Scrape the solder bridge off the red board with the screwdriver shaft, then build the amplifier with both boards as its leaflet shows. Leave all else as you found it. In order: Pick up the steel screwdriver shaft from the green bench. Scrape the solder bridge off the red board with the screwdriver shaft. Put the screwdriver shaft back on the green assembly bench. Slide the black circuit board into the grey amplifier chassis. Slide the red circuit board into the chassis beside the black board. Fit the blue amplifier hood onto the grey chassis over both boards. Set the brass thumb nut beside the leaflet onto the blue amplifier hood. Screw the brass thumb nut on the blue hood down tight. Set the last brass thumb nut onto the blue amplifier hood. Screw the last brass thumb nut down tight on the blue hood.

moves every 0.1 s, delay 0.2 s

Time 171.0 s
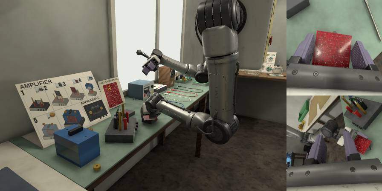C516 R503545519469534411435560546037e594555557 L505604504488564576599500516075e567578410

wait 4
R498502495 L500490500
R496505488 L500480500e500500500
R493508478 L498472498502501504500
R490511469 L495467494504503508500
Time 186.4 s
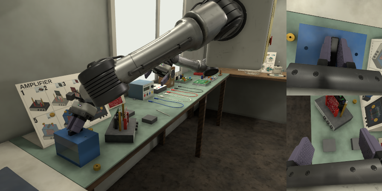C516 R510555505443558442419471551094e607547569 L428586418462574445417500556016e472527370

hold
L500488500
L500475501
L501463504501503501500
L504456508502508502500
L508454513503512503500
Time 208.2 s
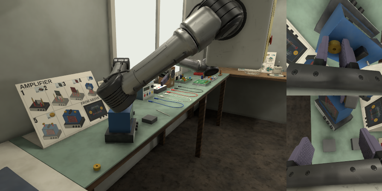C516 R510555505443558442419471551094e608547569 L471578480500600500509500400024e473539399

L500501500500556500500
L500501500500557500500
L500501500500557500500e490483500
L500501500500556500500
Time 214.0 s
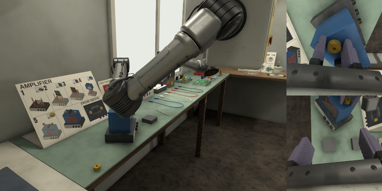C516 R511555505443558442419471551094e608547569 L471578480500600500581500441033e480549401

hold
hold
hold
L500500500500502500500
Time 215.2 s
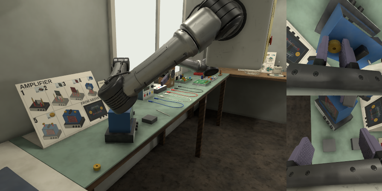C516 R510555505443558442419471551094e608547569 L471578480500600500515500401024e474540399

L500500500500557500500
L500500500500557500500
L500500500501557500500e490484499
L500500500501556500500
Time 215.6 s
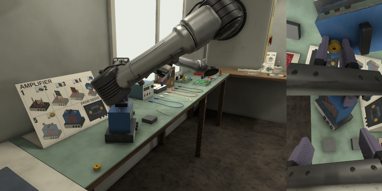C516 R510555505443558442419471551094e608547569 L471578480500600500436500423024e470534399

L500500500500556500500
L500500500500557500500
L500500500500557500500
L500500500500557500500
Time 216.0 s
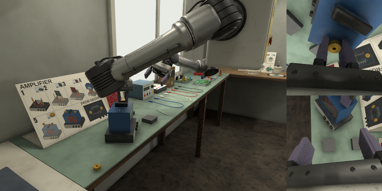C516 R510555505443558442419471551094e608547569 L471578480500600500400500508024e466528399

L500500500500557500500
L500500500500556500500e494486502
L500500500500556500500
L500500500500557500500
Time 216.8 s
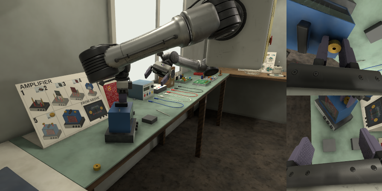C516 R510555505443558442419471551094e608547569 L471578480500600500510500599024e462518400

L500500500500556500500
L500500500500555500510
L500500500500546500508
L500500500500535500500
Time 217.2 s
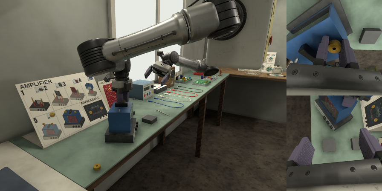C516 R510555505443558442419471551094e608547569 L471578480500600500581500558024e461514401

L500500500500519500500
L500500500500506500500
hold
hold
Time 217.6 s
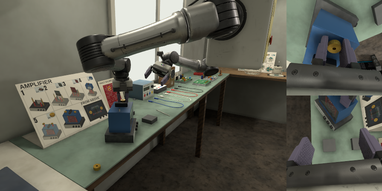C516 R510555505443558442419471551094e608547569 L471578480500600500598500519032e460512402

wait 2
L500500500500487500500
L500500500500473500500
L500500500500459500500e501504499
L500500500500449500500
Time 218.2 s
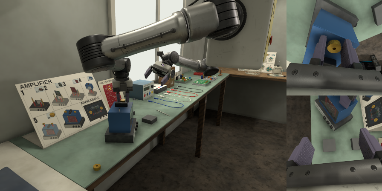C516 R510555505443558442419471551094e608547569 L471578480500600500592500538032e461513401

L500500500500444500500
L500500500500443500500
L500500500500443500500
L500500500500443500500
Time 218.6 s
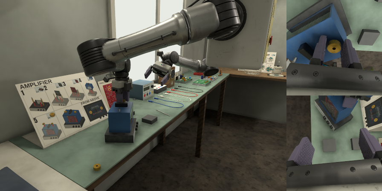C516 R510555505443558442419471551094e608547569 L471578480500600500537500593032e462517400

L500500500500443500500
L500500500500444500500
L501500500500444500500e504509499
L500500500500443500500
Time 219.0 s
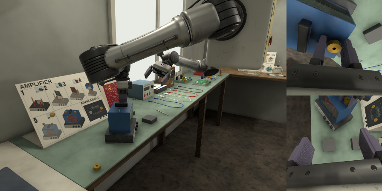C516 R510555505443558442419471551094e608547569 L471578480500600500455500589032e464522399

L500500500500443500500
L500501500500444500500
L501500500500444500500
L500500500500443500500
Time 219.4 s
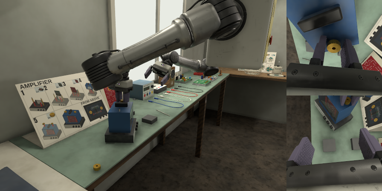C516 R510555505443558442419471551094e608547569 L471578480500600500406500535032e466527399

L500500501500443500500e505510501
L500500500500443500500
L500500500500444500500
L500500500500444500500
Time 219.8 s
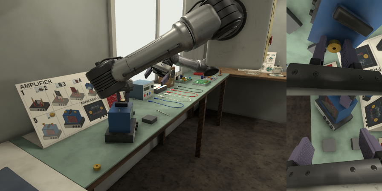C516 R511555505443558442419471551094e608547569 L471578481500600500412500453032e469532399

L500500500500443500500
L500500500500443500500
L500500500500444500500
L500500500500444500500e510514502
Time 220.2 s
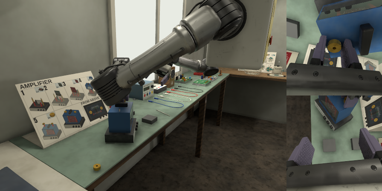C516 R510555505443558442419471551094e608547569 L471578480500600500477500403032e473539399

L500500500500443500500
L500500500500445500500
L501501500500454500500
L500500500500466500467
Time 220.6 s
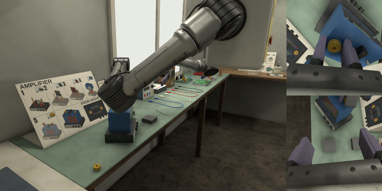C516 R510555505443558442419471551094e608547569 L471578480500600500558500419032e478546400

L500500500500481500500
hold
hold
hold
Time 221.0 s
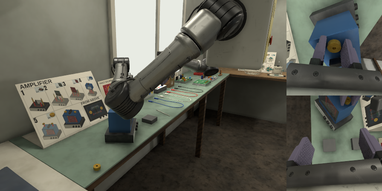C516 R510555505443558442419471551094e608547569 L471578480500600500587500450029e481549401

hold
L500500500500502500500
L500500500500513500500e494493498
L500500500500526500500
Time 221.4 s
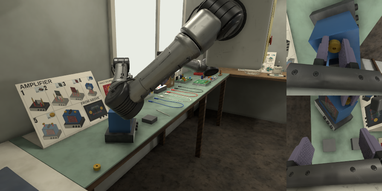C516 R510555505443558442419471551094e608547569 L471578480500600500586500449024e481549401

L500500500500540500500
L500500500500550500500
L500500500500554500500
L500500500500555500500
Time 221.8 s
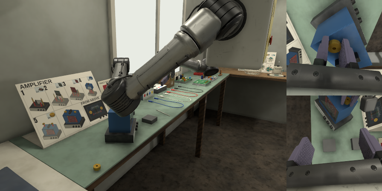C516 R510555505443558442419471551094e608547569 L471578480500600500546500411024e477544400

L500500500500555500500e487482497
L500500500500556500500
L500500500500556500500
L500500500500555500500
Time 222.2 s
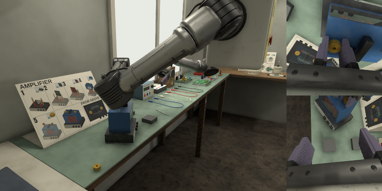C516 R510555505443558442419471551094e608547569 L471578480500600500476500403024e471537399

L500500500500555500500
L500500500500555500500
L500500500500555500500
L500500500500555500500e492484500
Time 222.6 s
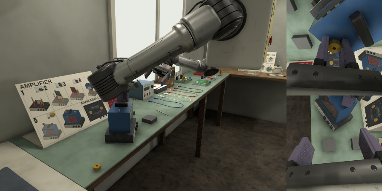C516 R510555505443558442419471551094e608547569 L471578480500600500408500462024e468531399

L500500500500556500500
L500500500500556500500
L500500500500555500500
L500500500500555500500
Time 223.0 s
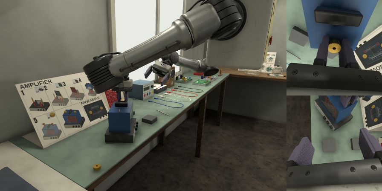C516 R510555505443558442419471551094e608547569 L471578480500600500409500542024e465525399

L500500500500555500500
L500500500500556500500
L500500500500556500500
L500500500500554500500
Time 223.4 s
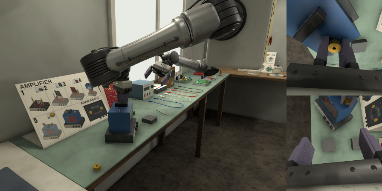C516 R510555505443558442419471551094e608547569 L471578480500600500470500595024e463521400

L500500500500546500500
L500500500500535500500e496490502
L500500500500519500500
L500500500500506500500
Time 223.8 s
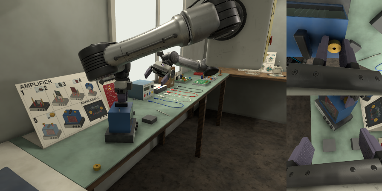C516 R510555505443558442419471551094e608547569 L471578480500600500536500593025e462517400

hold
hold
L500500500500512500500
L500500500500523500500
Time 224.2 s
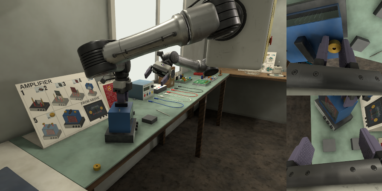C516 R510555505443558442419471551094e608547569 L471578480500600500542500591024e461516401

L500500500500527500500
L500499500500526500500
L500499500500516500500
L500500500500506500500
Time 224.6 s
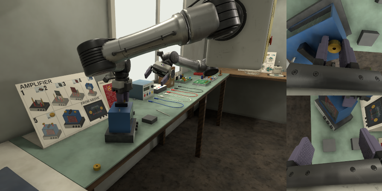C516 R510555505443558442419471551094e608547569 L471578480500600500572500570025e461515401

hold
hold
L500500500500500500516
hold
hold
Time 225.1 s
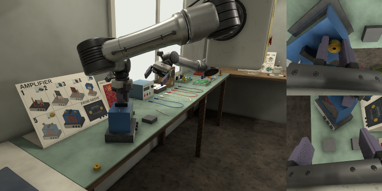C516 R510555505443558442419471551094e608547569 L471578480500600500573500568024e461514401

hold
hold
hold
L500498500
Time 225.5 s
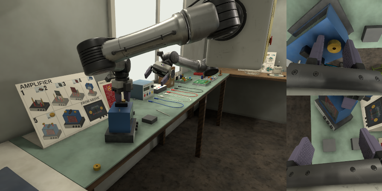C516 R510555505443558442419471551094e608547569 L471578480500600500573500568040e461514401

L500488499500499500500
L499477496500497500500
L497473482500486500500
L495475468500475500500
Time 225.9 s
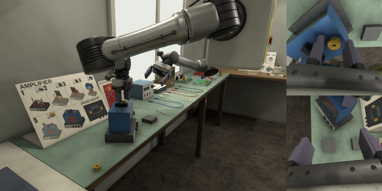C516 R511555505443558442419471551094e608547569 L471573480500600500572500570040e460512400

L494477458500468500500
L493479454500465500500
L493484453500463499500
L493488452500463499500
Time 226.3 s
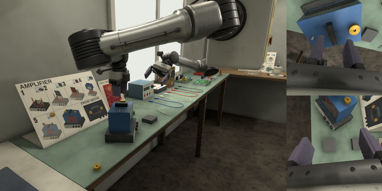C516 R510555505443558441419471551094e608547569 L468563463499600501535500594040e461507382

L493493450499463500500e515488451
L493496450499463500500e518487451
L492499450500464500500e521487453
L492502450500464500500
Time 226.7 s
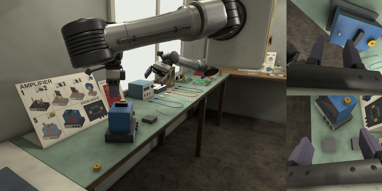C516 R510555505443558441419471551094e608547569 L465559442500600500479500598040e467502360

L493509453500463499500
L494517458500463499500
L495527465500464500500
L496535470499464500500
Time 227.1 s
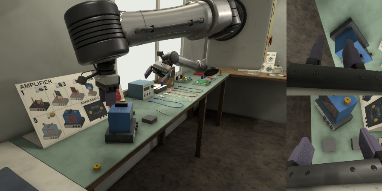C516 R510555505443558441419471551094e608547569 L462563421500600501431500572040e477498343

L496541473499463500500
L496544474500463500500
L496544474500464500500
L496543474500464500500
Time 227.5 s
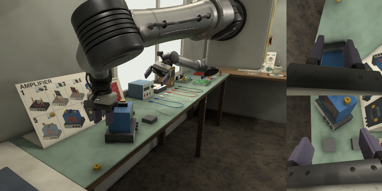C516 R510555505443558442419471551094e608547569 L460580409500600500403500525040e482500338

L496542475500465501500
L497538478500468501500
L498528484500476500500
L499517489500485500500
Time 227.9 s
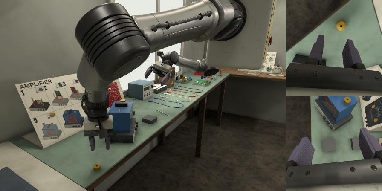C516 R510555505443558442419471551094e608547569 L458598398500600500403500474040e484504337

L499508495500493500500
hold
hold
hold
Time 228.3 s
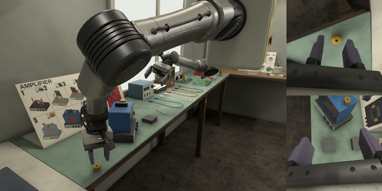C516 R510555505443558442419471551094e608547569 L458603396500600500408500461040e484505337

L495508503e494502507
L492517505e492509512
L491520507
L495520505
L498515502
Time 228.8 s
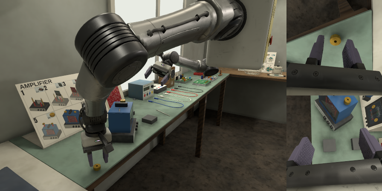C516 R510555505443558442419471551094e608547569 L455608397500600500408500461040e481509341

L499509500
L499504499
hold
hold
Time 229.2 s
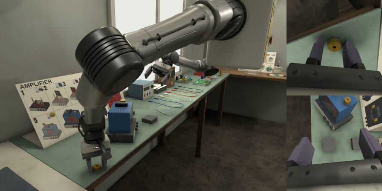C516 R510555505443558442419471551094e608547569 L454613398500600500408500461040e481511343

L501500500500500500460
hold
L500500500
hold
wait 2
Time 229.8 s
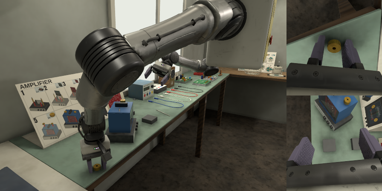C516 R510555505443558442419471551094e608547569 L455613398500600500408500461028e481511343

hold
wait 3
L500488501500498500500
L501474503500494500500
L502464510500483500500
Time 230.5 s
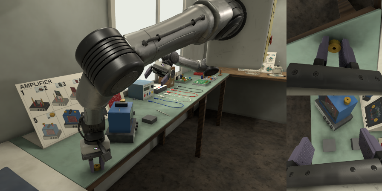C516 R511555505443558442419471551094e608547569 L455611398500600500408500460024e481511343

L504459517500470500500
L505457522500463500500
L506458523500461500500
L507460524500461500500
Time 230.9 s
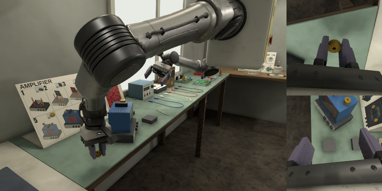C516 R510555505443558442419471551094e608547569 L456596403500600500425500433024e482505340

L507463525500461499500
L508471530500460499500e489500513
L509480535500460500500
L511489541500460500500
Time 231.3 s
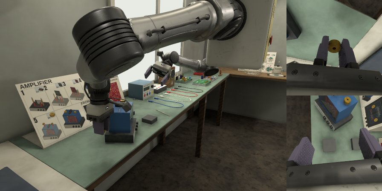C516 R510555505443558442419471551094e608547569 L459580414500600500475500403024e479503342

L513495545500460500500
L513495546500460500500
L512491545501461500500
L511488542501462500500
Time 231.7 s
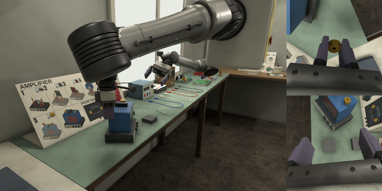C516 R510555505443558442419471551094e608547569 L464575432500600499534499406024e472511355

L510486538500465500500
L507488528500474500500e491506527
L505492517500484500500
L502497507500492500500
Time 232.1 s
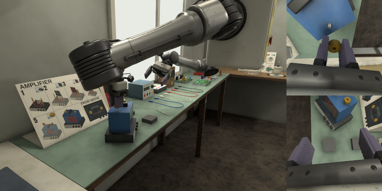C516 R510555505443558442419471551094e608547569 L469570449500600500577500436024e468516369

L501499502
hold
hold
L500505500
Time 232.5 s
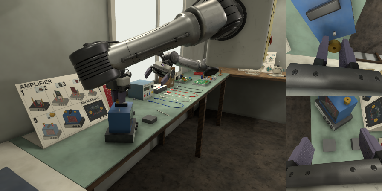C516 R510555505443558442419471551094e608547569 L470568452500600500583500445024e467517371

L500510500
L500513500
L500513500
L500511500
